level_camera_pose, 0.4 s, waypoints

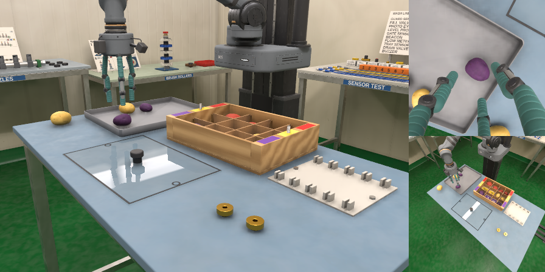R -262 244 1102, 0 100 -1, 32 -1 -95, 65. Base. Camera 336, 0 32 95, 100 0 0
R435561526500600499532499405065 B500500500

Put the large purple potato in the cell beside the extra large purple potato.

R434575526500600499532499405065
